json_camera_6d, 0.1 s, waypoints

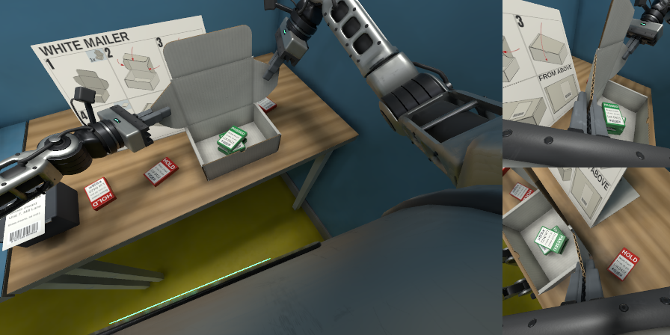R 46 -260 544, -50 47 72, -4 -85 53, 2. L -215 -139 481, 60 -55 59, 79 52 -32, 2. Base. Head -20 58. Camera 1306, 0 -53 -85
{"right": {"position": [0.046, -0.260, 0.544], "rotation": [-0.862, -0.241, -0.445, -0.036, -0.847, 0.530], "gripper": 0.002}, "left": {"position": [-0.215, -0.139, 0.481], "rotation": [0.127, -0.657, -0.743, 0.793, 0.518, -0.321], "gripper": 0.002}, "base": [0.000, 0.000, 0.000], "head": [-0.350, 1.011]}

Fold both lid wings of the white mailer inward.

{"right": {"position": [0.044, -0.250, 0.537], "rotation": [-0.837, -0.451, -0.311, 0.249, -0.820, 0.516], "gripper": 0.000}, "left": {"position": [-0.203, -0.134, 0.478], "rotation": [0.076, -0.681, -0.728, 0.929, 0.314, -0.196], "gripper": 0.000}, "base": [0.000, 0.000, 0.000], "head": [-0.348, 1.009]}
